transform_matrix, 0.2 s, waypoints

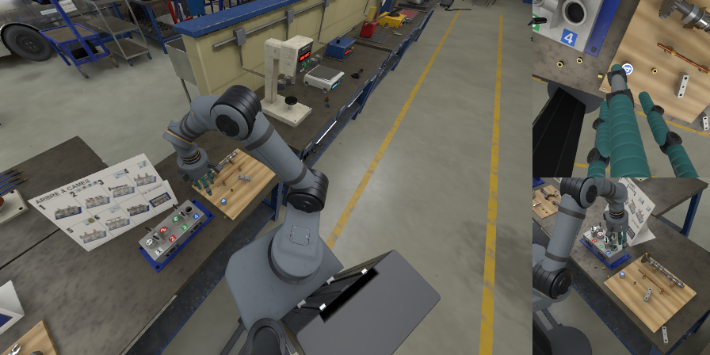R 488 133 201, 3 0 -100, 100 -2 3, 50. Base. Camera 2 131 852, 49 -30 -81, -52 -85 0
matrix: 0.015 1.000 0.027 0.488 1.000 -0.015 -0.004 0.133 -0.004 0.027 -1.000 0.201; gripper: 0.050
base: 0.000 0.000 0.000

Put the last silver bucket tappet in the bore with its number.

matrix: 0.156 0.988 -0.002 0.490 0.988 -0.156 -0.004 0.105 -0.004 -0.001 -1.000 0.175
